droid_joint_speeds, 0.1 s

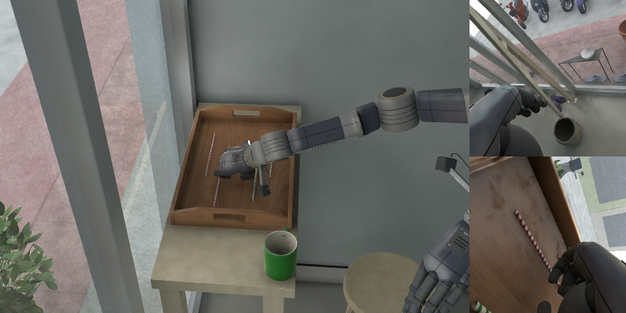R joints 59 70 -82 28 30 -49 22, 496 -741 25, -33 -37 -87, 74 -67 0, 13, tips 17 27 107, 17 67 108, 6 43 74, -10 40 66, -21 39 60. L joints -4 90 -59 65 42 -99 55, 590 -56 305, 0 0 -100, -100 0 0, 96, tips 15 12 123, 21 -106 124, 4 -106 125, -13 -107 122, -28 -104 102. Torso joints 655. Camera 1183 243 1088, -44 -63 -64, -80 59 -3

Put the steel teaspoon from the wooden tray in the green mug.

[0.14, 0.06, 0.03, 0.10, 0.06, -0.11, -0.20, 0.92, 0.010, 0.050, -0.010, 0.010, -0.050, -0.010, 0.000, 0.000, -0.011, 0.000, -0.001, -0.011, -0.003, 0.000, -0.011, 0.00, 0.00, 0.00, 0.00, 0.00, 0.00, 0.00, 0.00, 0.000, 0.000, 0.000, 0.000, 0.000, 0.000, 0.000, 0.000, 0.000, 0.000, 0.000, 0.000, 0.000, 0.000, 0.000, 0.000]
